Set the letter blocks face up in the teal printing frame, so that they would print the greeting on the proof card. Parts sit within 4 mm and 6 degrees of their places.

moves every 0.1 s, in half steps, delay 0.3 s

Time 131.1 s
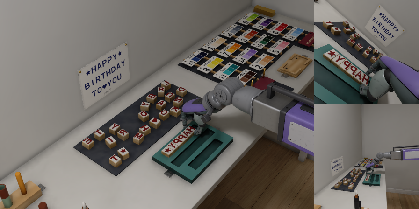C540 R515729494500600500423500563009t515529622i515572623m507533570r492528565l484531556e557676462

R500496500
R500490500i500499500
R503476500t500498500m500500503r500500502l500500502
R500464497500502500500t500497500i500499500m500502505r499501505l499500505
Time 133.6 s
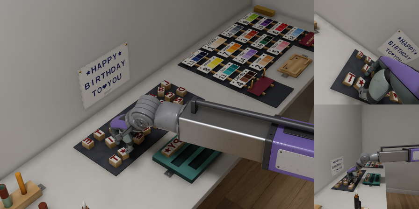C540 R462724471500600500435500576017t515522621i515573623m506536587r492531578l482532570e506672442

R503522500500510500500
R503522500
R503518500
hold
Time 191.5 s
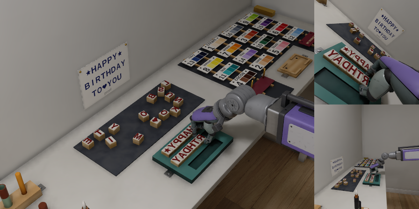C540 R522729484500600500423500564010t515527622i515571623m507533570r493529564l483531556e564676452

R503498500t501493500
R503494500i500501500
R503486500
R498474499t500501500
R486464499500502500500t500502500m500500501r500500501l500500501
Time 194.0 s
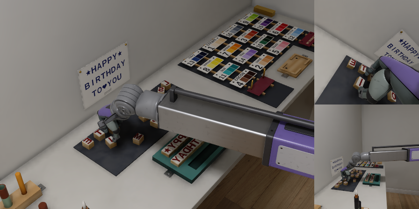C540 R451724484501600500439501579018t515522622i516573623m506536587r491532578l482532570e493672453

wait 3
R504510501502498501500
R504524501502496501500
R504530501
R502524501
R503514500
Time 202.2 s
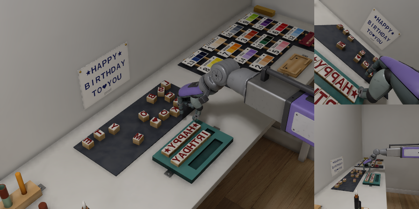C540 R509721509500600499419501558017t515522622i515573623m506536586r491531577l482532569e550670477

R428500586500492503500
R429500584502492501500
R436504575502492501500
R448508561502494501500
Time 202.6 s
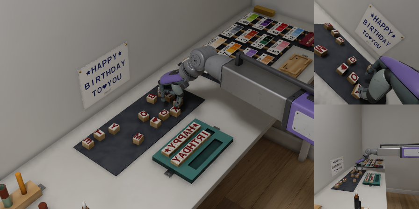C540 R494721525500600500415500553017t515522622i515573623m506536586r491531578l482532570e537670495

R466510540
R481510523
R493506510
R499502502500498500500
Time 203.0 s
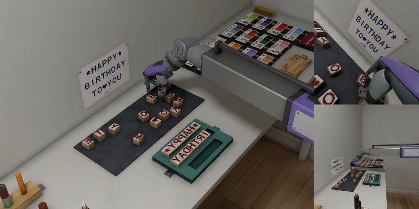C540 R483723538500600500413500549017t515522622i515573623m506536586r491531578l482532570e526671508

hold
hold
hold
hold
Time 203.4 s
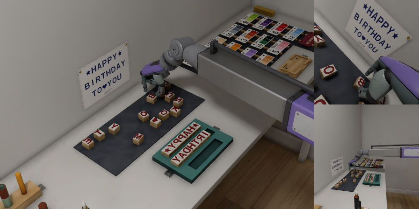C540 R482724539500600500413500549017t515522622i515573623m506536586r491531578l482532570e525672510

R503510500500504500500
R504522501500506500500
R503530500
R502524501
R502514501
R503506500
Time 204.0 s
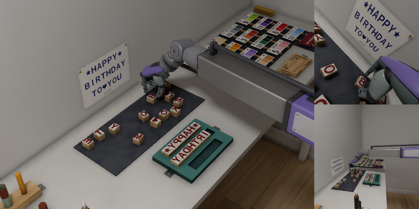C540 R482727539500600500414501551017t515522622i515573623m506536586r491531578l482532570e525676509

hold
hold
hold
Rt500504500i501493500
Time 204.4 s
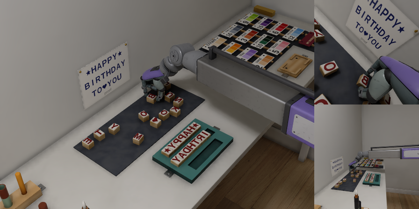C540 R482730539500600500414500551017t515522622i515573623m506536586r491531578l482532570e525678509

Rt500506499i501491499
hold
Rt500501500i500499500
Rt500505499i500496500r500500499l501500500
Rt501510497i501491498m500499496r500499496l501499497
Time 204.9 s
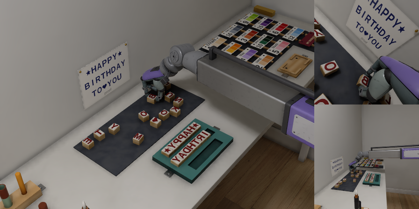C540 R482730539500600500414500551012t515525622i516567623m506536586r491531578l482532570e525678509

Rt501513496i502487497m500498496l502499496
Rm500498496r500499496
R503492500m500498496r500499496l502500496
R503486500i501488498m500498496r500499496l501500496
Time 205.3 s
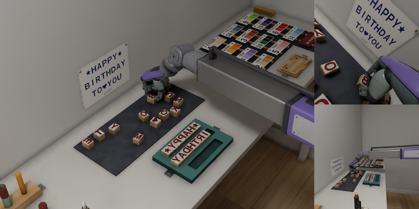C540 R482730539500600500414500551010t515526622i515567623m506535584r491531576l482531567e525678509

R503472500m500499496r500499496
R504456498m500499496r500499496l501499496
R519448484500502500500t501511497m501499496r500499496l501500496
R543452462502504501500m501499496r500499496
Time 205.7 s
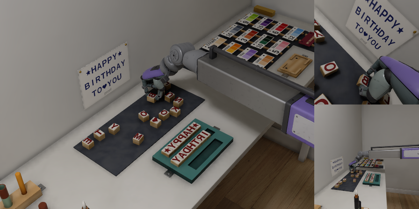C540 R482728539500600500414500551008t515527621i515567623m506533579r492530572l483531562e525676509

R566468439499506502500m500499496r500499496l500500498
R580484424499508502500m500499496r500500496l500500498
R586494419500508500500
R588498416500508500500m500500497r500500497
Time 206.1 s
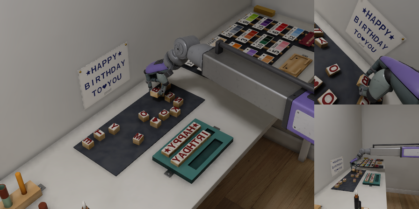C540 R489720533500600500415500553008t515526622i515566623m507532574r492528568l484531558e531669502

R589498419498508499500
R589498419498508499500
R589498419498508499500
R587500417500508500500
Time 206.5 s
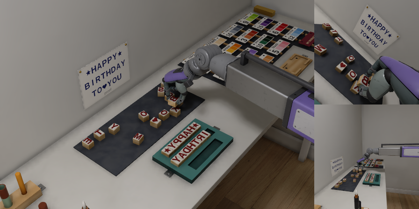C540 R505719517499600500418499557008t515526622i515566623m507532571r492528565l483531556e547668485

R582504424500508500500
R571508433498506499500
R554512450498506499500
R535512469
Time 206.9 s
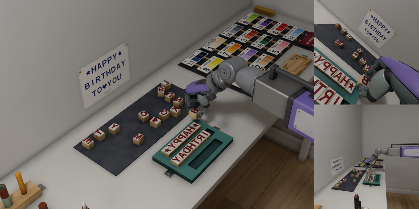C540 R522719502499600500421499562008t515526622i515566623m507532571r492528565l483531556e563669468

R519510484
R507504493
hold
hold
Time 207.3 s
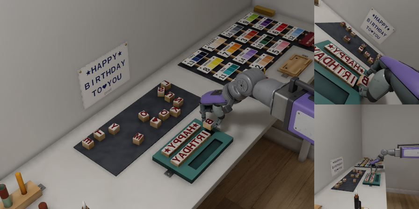C540 R529722494499600500423499564008t515526622i515566623m507532571r492528565l483531556e570670461

R502498501
R502500501
R502510501
R500520500
R500524500
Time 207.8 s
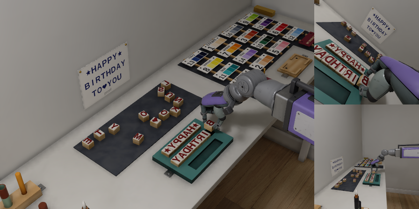C540 R530722494499600500423500564008t515526622i515566623m507532571r492528565l483531556e570671460

R500520500
R502516501
R503512500
R503508500
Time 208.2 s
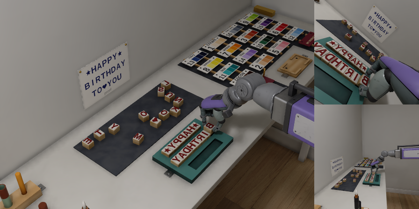C540 R529726494500600500423500564008t515526622i515566623m507532571r492528565l483531556e570674461

hold
hold
hold
R501502498t500508498i502490498
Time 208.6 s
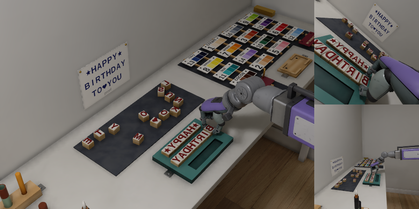C540 R529728494499600500423500564008t515526622i515566623m507532571r492528565l483531556e570675461

R501506498t500503500i501497500r500500499
Rt500499500i500501500r500500501
R502502501r499500500
Rt500498500i499500500r500500499
Ri499500500r500500499
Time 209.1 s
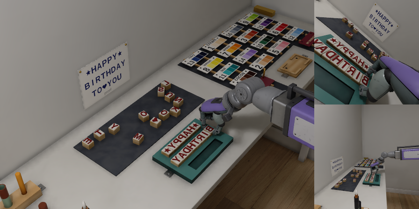C540 R529729494499600500423500564008t515526622i516567623m507532571r492528565l483531556e570676461

R504502498t500496500i500503500
Rt500494500i500504500
R505500496t500493501i500504500
R504496498t500492501i500502500
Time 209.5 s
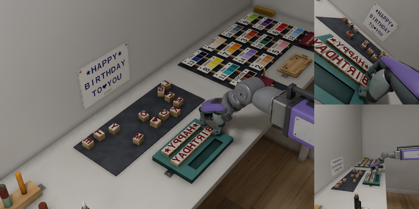C540 R529729494500600500423500564010t515525621i515569623m507532571r492528565l483531556e570676461

R504484498
R502472501500498500500i500499500
R497462510500486500500t500502500i500501500m500500505r500501504l500500502
R491464523500472500500t500504500i500501500m500502510r500501506l499500509
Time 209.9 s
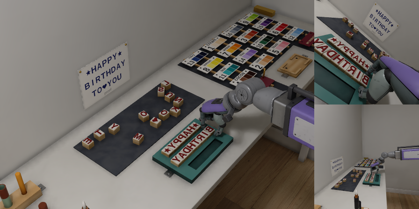C540 R530729494500600500423500564018t515519622i515573623m507532570r492528565l483531556e570675460

R483472537500454500500m500502508l499500507
R478484548500440500500m500501505r499503506l499501509
R475492556500432500500m499501503r499502505l500501505
R475496556500430500500m499501503r499502504l500502504
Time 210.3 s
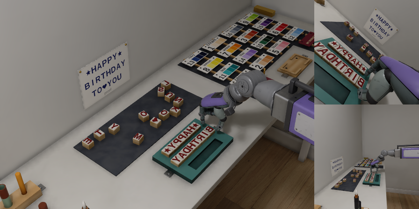C540 R529722496500600500416500554018t516520622i515574623m507532577r492529570l483531561e570670467

R475498558499428502500m500501503r500501503l500501502
R475498556499428502500i500499500m500501503r500500502l500501502
R473498557500428503500m500501503
R475498556502428501500m500501503l500500503
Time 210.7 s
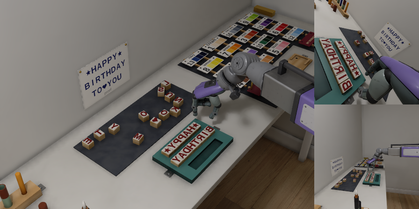C540 R524721507501600500401501513017t516521622i515574623m506534581r491531576l482532567e565670489

R475500556500428500500m500501503l500500501
R475500556500428500500m500501502l500500501
R475500551500434500500m500501502l501500501
R480502545500444500500
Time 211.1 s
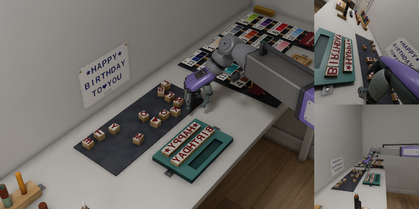C540 R518721517500600500406500466017t516521622i515573623m507535585r491531578l482532570e555670512

R487504532500460500500
R493504520500474500500
R497502508500488500500
hold
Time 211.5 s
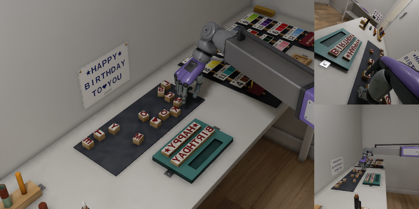C540 R514722527500600500428500430018t516521622i515573623m507536587r491531578l482532570e544671529

hold
R501498498500500500500
hold
B504501500
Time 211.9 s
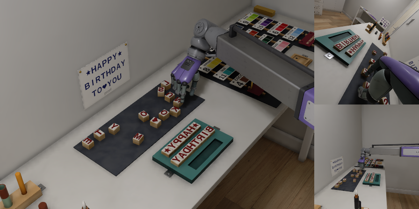C540 R513722529500600500434500425018t516521622i515573623m507536587r491531578l482532570e542671531

R503498500 B515502500
B529504500
B539505500
B540506500
B532505500
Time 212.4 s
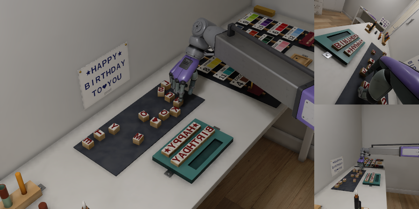C540 R509722532499600500434500424018t516521622i515573623m507536587r491531578l482532570e537671535

B517502500
hold
hold
hold
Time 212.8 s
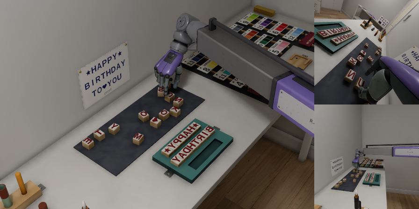C540 R498723541500600500434500424018t516521622i515573623m507536587r491531578l482532570e527671543

hold
hold
hold
hold
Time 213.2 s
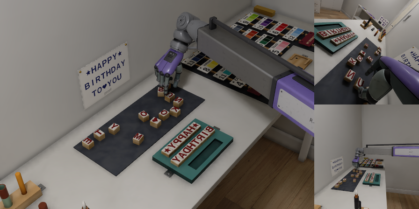C540 R498722541500600500434500425018t516521622i515573623m507536587r491531578l482532570e528671543

R501502498
R501506498
R503508500
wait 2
R500498500
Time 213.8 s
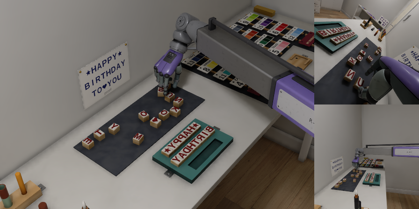C540 R498723541500600500434500424018t516521622i515573623m507536587r491531578l482532570e527672543

hold
hold
hold
R501510498
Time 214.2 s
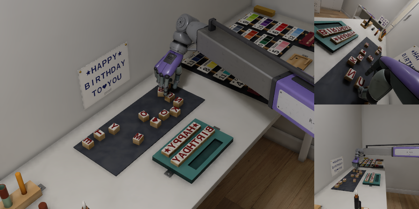C540 R498724541500600500434500424018t516521622i515573623m507536587r491531578l482532570e527673543

R501522498
R501528498
R503524500
R503514500
hold
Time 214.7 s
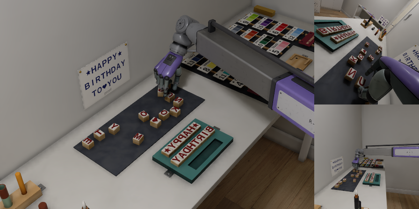C540 R498727541500600500434500424018t516521622i515573623m507536587r491531578l482532570e527676543

hold
hold
Rt500503500i500495500
Rt500505500i500494500
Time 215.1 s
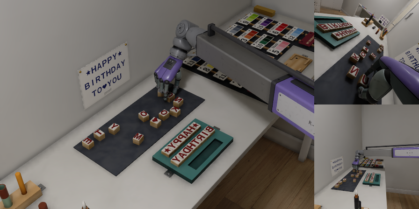C540 R498730541500600500434500425018t516521622i515573623m507536587r491531578l482532570e527678543

Ri500494499
Rt499504500i500494499
Rt499501500i500498500
Rt500506498i501494499m500500498r500500498l500500499
Rt501511497i501489498m500498496r500499496l501499497
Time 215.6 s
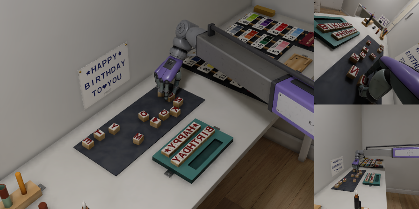C540 R498730541500600500434500425012t515525622i515567623m507536587r491531578l482532570e527677543

Rt502512497i502487498m500498496l502499496
R501494498m500498496r500499496l502500496
R501486498m500498496r500499496l502500496
R501472498500502500500t501512497m500498496r500499496l501499496
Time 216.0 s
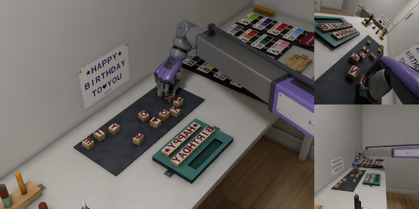C540 R498730541500600500434500425010t515526622i515566623m507535584r491531576l482531567e527677543

R504454495500504500500t500512497i501490498m500499496r500499496l501499496
R504450481500516500500m500499496r500499496l501499496
R506456457500536500500m500499496r500499496
R507472436500554500500m500499496r500499496l500500498
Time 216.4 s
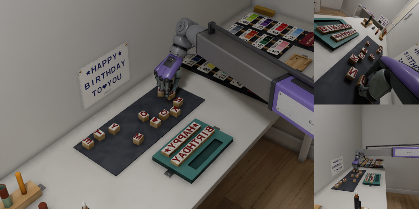C540 R498725541500600500434500425009t516525622i516565623m507533579r492529572l483530562e528674543

R508484424500562500500t501512496m500499496r500499496l500501498
R508490421500566500500
R509496420500566500500m500500497r500500496l500501499
R509498420502566501500
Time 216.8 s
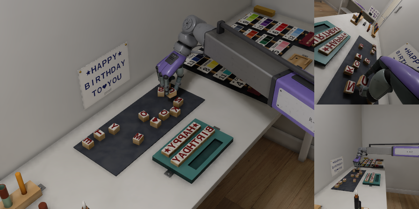C540 R499719530500600500414500448008t515525622i515565623m507532575r492528568l483530559e535668527

R509498420502568501500
R509498420502568501500m500501498r500501497
R509498423500566500500
R509498420499566502500
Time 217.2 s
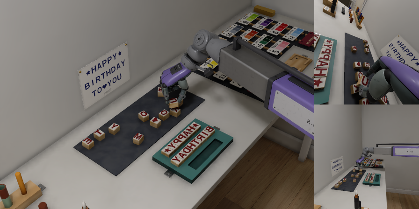C540 R500719515500600500400500491008t515525622i515565623m507532572r492528565l483531557e543668501

R508498421500566500500
R507498426500562500500
R507500433500556500500
R505502449499544502500
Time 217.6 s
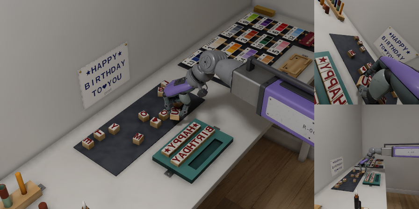C540 R502719500500600500406500534009t515525622i515565623m507533570r492529564l483531557e546668476

R505504466500530500500
R503504482500516500500
R503502492
R501500498500502500500
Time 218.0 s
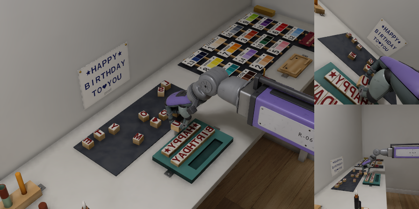C540 R503719490500600500421500561009t515525622i515565623m507533570r492529564l483531557e546668459

hold
hold
Rt502513497l501500500 B499500500
B491503500
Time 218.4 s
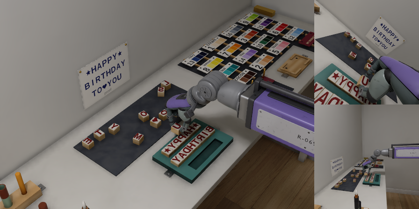C540 R503720489500600500423500564009t515525622i515565623m507533570r492529564l483531557e546669458

B477508500
B462514500
B452518500
B449519500
B451518500
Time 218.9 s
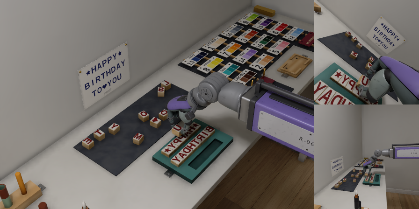C540 R505720484500600500423500564009t516525622i515565623m507533570r492529564l483531556e550669450

R502500501 B461515500
B475510500
hold
hold
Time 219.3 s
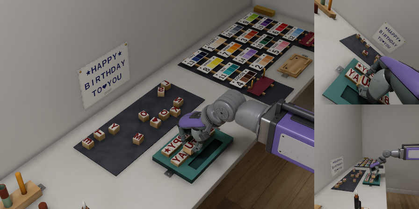C540 R513720463500600500423500564009t516525622i515565623m507533570r492529564l483531556e557669431

hold
hold
hold
hold
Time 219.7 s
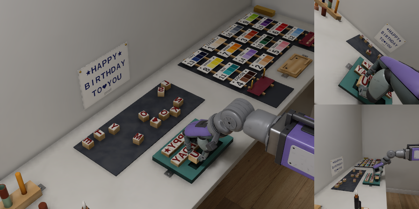C540 R515720459500600500423500564009t516525622i515565623m507533570r492529564l483531556e558669428

hold
R502504501
R502508501
hold
R503502500
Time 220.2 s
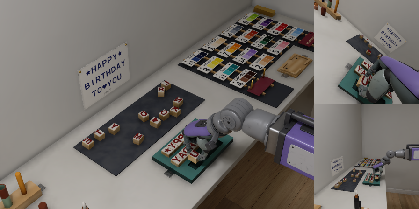C540 R515720459500600500423500564009t516525622i515565623m507533570r492529564l483531556e558669428

hold
hold
hold
R503510502
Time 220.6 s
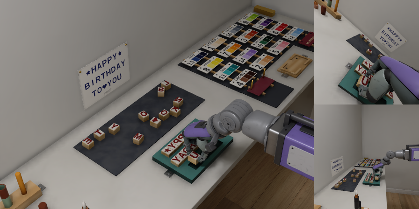C540 R515721459500600500423500564009t516525622i515565623m507533570r492529564l483531556e558670428

R506522502
R504526501
R503522500
R500516500
R501512498
